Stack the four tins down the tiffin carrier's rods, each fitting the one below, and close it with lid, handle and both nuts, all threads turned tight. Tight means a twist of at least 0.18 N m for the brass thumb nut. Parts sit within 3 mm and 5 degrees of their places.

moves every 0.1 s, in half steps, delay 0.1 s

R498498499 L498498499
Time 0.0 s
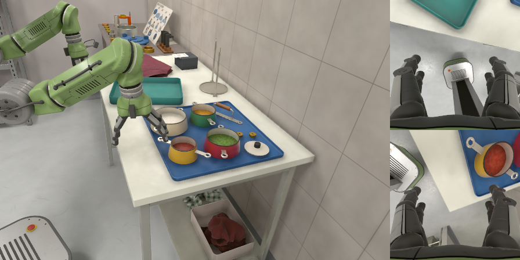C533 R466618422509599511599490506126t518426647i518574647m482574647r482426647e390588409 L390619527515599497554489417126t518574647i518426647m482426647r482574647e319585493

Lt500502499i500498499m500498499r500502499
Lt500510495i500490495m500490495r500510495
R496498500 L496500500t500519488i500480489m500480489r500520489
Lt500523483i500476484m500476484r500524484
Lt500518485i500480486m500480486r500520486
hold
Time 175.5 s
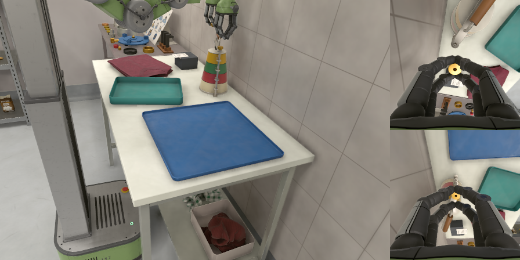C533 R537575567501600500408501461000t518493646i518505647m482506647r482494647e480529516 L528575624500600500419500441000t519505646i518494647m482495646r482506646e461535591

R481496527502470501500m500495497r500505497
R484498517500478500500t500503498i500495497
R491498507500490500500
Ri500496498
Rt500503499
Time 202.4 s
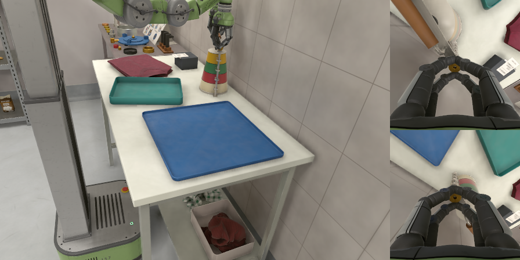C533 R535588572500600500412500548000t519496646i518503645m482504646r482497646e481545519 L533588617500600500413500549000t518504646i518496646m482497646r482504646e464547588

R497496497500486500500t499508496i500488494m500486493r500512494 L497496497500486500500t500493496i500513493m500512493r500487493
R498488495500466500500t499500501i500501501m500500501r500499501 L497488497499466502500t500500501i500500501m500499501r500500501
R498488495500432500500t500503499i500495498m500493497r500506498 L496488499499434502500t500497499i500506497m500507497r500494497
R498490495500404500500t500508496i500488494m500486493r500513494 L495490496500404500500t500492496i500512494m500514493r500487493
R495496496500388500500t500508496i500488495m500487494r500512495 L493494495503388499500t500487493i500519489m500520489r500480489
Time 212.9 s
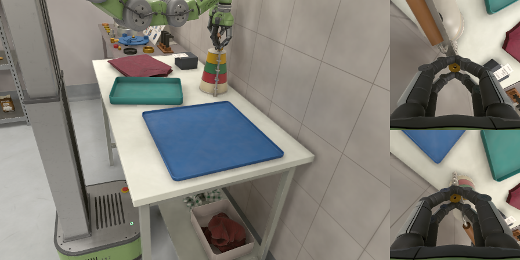C533 R535588572500600500409500542000t519496646i518504645m482506647r482495647e481546519 L533588617500600500410500543000t519505646i518494646m482495647r482505647e465550589

R498488495500438500500t500504499i500496499m500492497r500507497 L495488496500438500500t499496498i500507497m500507497r500492496
R497492497501404498500t500508496i500490495m500486493r500513493 L495490496500404500500t500491496i500513494m500514494r500485493
R495496496500388500500t500507497i500492496m500489495r500511495 L493494495500390500500t500489494i500517491m500517491r500482491
R495498496500390500500t500508496i500490495m500488494r500512494 L493496495500390500500t500487494i500519490m500520490r500480490
R498506495500416500500t500511495i500485493m500484492r500516492 L493506495500414500500t500486493i500521489m500521489r500478489
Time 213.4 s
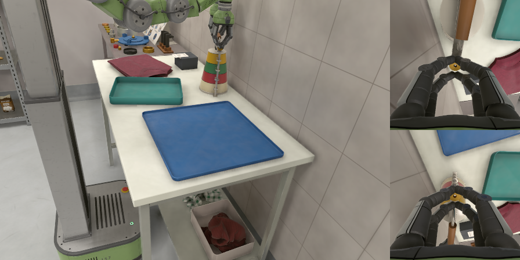C533 R535586572500600500403500475000t518495647i518506646m482506647r482495647e480542519 L533587617500600500403500476000t518505646i518494647m482495647r482505647e466550589

R498516495500452500500t500512494i500483492m500482491r500518491 L494514498500452500500
R497512497500514500500t500513493i500482491m500481490r500519490 L494512498500514500500
R497508497500570500500 L495506496502570501500
R499506497500600500500 L495506496502600501500
R499506497500606500500t500514493i500481490m500482490r500518490 L497506497500606500500r500479488
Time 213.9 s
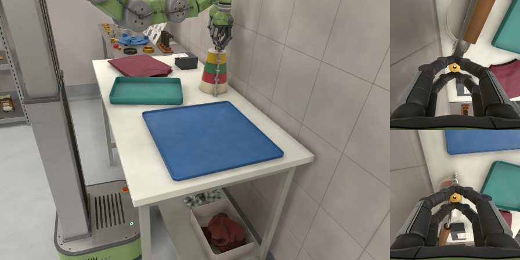C533 R535588572500600500401500485000t519496646i518506646m482504646r482497646e480543519 L533588617500600501401500486000t519505646i518494647m482495647r482505647e465551589

R497506497500606500500i500480490m500481490r500519490 L496506499499606502500
R497504497500596500500 L494504498499596502500t500487493
R497498497499550502500t500509495i500486493m500487493r500512494 L495496496500550500500t500492495i500514492m500515492r500485492
R497490497499492502500t500501500i500498500m500500501r500499501 L495488496500492500500t500501501i500501500m500501500r500499500
R497488497500438500500t500505498i500493497m500493497r500505498 L495488496500438500500t500496498i500508496m500508496r500491496
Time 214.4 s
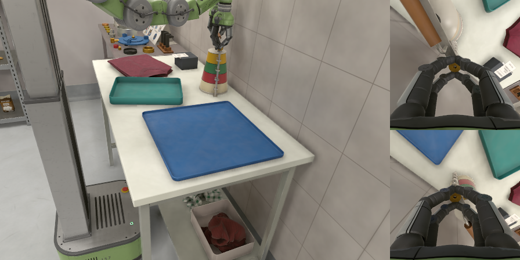C533 R535587572500600499407500537000t519495647i518506647m482505647r482496646e481545520 L533587617500600500407500538000t519506646i518494647m482494647r482506647e465550589

R498492495503404499500t500510495i500486493m500486493r500513494 L495490496500404500500t500490495i500515493m500516492r500484492
R496496494502390501500t500510495i500487494m500486493r500512494 L493494495500390500500t500486493i500520490m500521489r500479489
R496500494500390500500t500513493i500482491m500481490r500517491e497472497 L493498495500390500500t500486493i500521489m500521489r500478488
R497506497500414500500i500482491r500518491 L495506496500414500500i500520489
R497514497500452500500t500514493i500480490m500480489r500520490 L494514498500452500500
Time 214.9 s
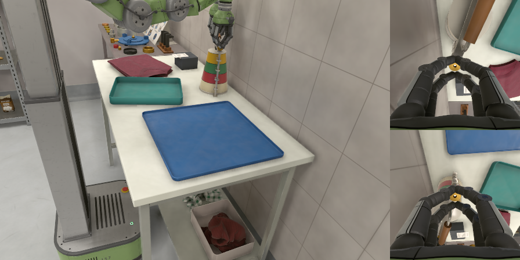C533 R535587571500600500412500453000t519496646i518506647m482505647r482495647e480540519 L533587617500600500411500454000t519505646i518495646m482495647r482505647e466551589

R497510497500516500500m500479488r500520489 L494510498500514500500
R497508497500570500500i500479489 L495506496500570500500
R499508497500598500500 L497506497500600500500
R499508497500606500500 L497504497500606500500
R497506497500608500500r500520489 L495504496502606501500r500481489
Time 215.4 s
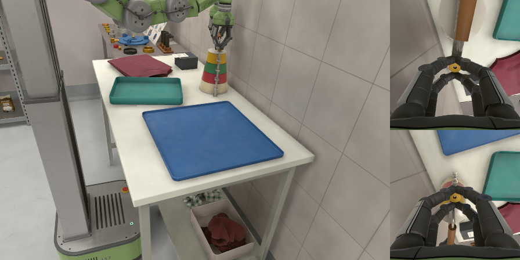C533 R535588572500600500400500494000t519496646i518506646m482506647r482495646e480542519 L533588617500600500400500495000t519504646i518496645m482497646r482503646e465551589

R497506497500598500500i500480490 L495502496502596501500i500518491m500518490r500481490
R498498495499550502500t499509495i500486493m500485492r500514493 L495494496499550502500t500493496i500512494m500512493r500487493
R498490495499492502500t499500500i500498500m500498499r500501500 L495486496499492502500t500500501i500500501m500499501r500501501
R497490497500438500500t500504498i500493497m500491496r500507497 L497486497500438500500t500497499i500506498m500506498r500493497
R497492497501404498500t500509496i500487494m500485493r500513494 L495490496500404500500t499491496i500513494m500514494r500486493
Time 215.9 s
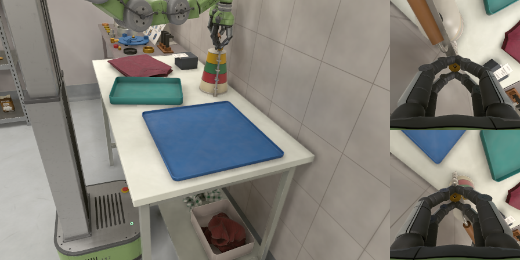C533 R535587572500600500403500524000t518494647i518507647m482507647r482494647e481543519 L533587618500600500403500524000t519506647i518494647m482495647r482505647e466550589

R496496494500388500500m500485493 L493494495500390500500t499487493i500518490m500519490r500481490
R496498494500390500500t500510495i500485493m500484492r500515493 L493498495500390500500i500519490m500519490r500480489
R497506497500416500500t500511495i500483492m500482491r500517492 L493506495500414500500t500486493i500520489m500521489r500479489
R497516497500452500500t500513493i500482490m500480489r500518490 L494514498500452500500r500479488
R497512497500514500500t500514493i500480489m500478488r500520489 L494510498500514500500
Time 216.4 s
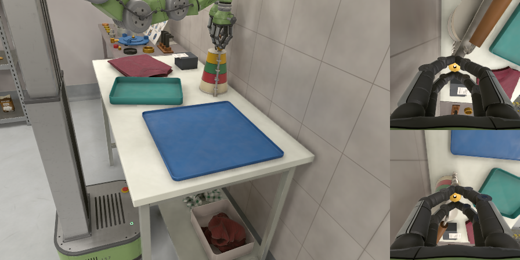C533 R535587572500600499414500450000t519495647i518506647m482506647r482495647e480540519 L533588617500600500413500450000t518505646i518495647m482495647r482505647e466551589

R498508495500570500500 L495506496500570500500
R497508497500600500500 L497506497500600500500
R499508497500606500500 L497504497500606500500
R497506497500606500500 L495504496500606500500
R498506495500600500500 L495504496502600501500
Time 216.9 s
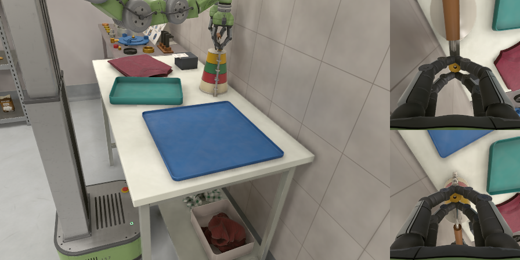C533 R535588572501600500402501521000t519496646i518506646m482506647r482495646e481544519 L533588617500600500402500522000t519505646i518495646m482495647r482505647e465551589

R497506497499566502500 L495504496502566501500
R497506497499528502500
L495504496499506502500
hold
hold
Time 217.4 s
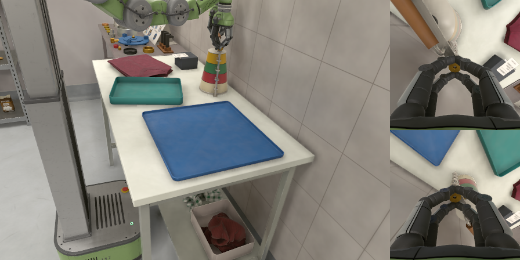C533 R535588572500600500412500548000t519496646i518506646m482506647r482495646e481545519 L533588617500600500413500549000t519505646i518495646m482495647r482505647e465550589

R498496495500486500500m500479489 L497494497500486500500
R498488495500466500500t500501499i500497499m500496498r500503499 L497486497500466500500t499500500i500501500m500501500r500498500
R498490495500432500500t500506497i500490496m500489495r500510496 L495488496500432500500t500495498i500508497m500508496r500491496
R498492495502404501500t500509495i500486493m500484492r500514493 L495492496500404500500t500491496i500514494m500515493r500485493
R495496496502388501500t500509496i500487494m500486493r500513494 L493496495500388500500t500488494i500517492m500517491r500482491
